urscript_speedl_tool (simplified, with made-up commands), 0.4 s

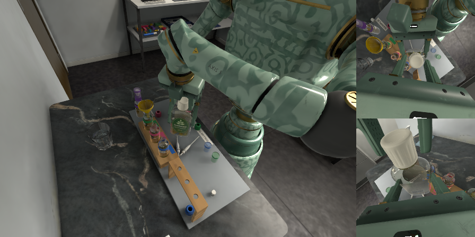R 37 456 402, -13 52 -85, -99 1 16, 71. L 34 364 397, 10 97 23, 90 0 -43, 46. Base. Camera 607, 4 74 67, 100 -6 0

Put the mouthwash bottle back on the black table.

right: speedl(in_tool([0.000, 0.000, 0.000, 0.00, 0.00, 0.00]), a=5)
right: rq_move(111)
left: speedl(in_tool([0.002, 0.000, 0.002, 0.00, 0.01, -0.01]), a=5)
left: rq_move(197)
set_base([0.000, 0.000, 0.000])
